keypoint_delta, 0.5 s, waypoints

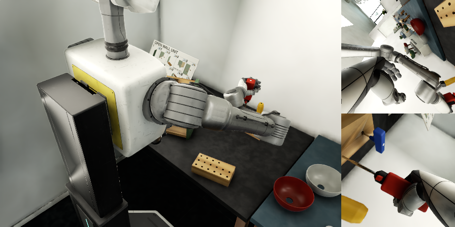R 455 736 1174, 95 14 27, -26 -4 96, 0, tips 18 43 129, 24 57 132, 6 50 130, -11 56 129. L 144 684 901, 74 -13 66, -64 15 75, 44, tips 14 -21 134, 25 -81 136, 6 -81 135, -11 -82 131. Base. Camera 1736, 0 61 79, 100 0 0

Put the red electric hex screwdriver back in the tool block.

R498500501500500502500500502t501517494i498490496m500500499r500498500 L500500500502500497497501504t500500500i500500500m500500500r500499500
